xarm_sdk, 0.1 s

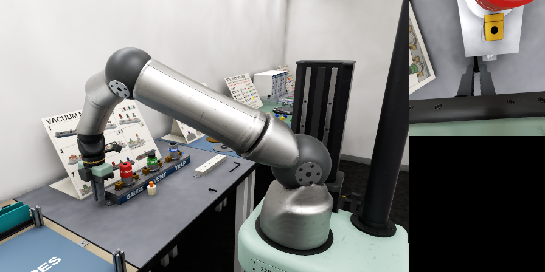R 96 -598 29, 0 0 -100, 0 100 0, 9. Base. Camera 582 109 494, -81 -50 -31, -53 85 -1
arm.set_servo_cartesian([96.2, -597.8, 28.9, 180.0, 0.3, 179.8])
arm.set_gripper_position(66)
base.move(0.0, 0.0, 0.0)

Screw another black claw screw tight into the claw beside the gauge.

arm.set_servo_cartesian([89.0, -598.3, 41.9, 180.0, 0.0, 179.7])
arm.set_gripper_position(1)
base.move(0.1, 0.0, 0.0)
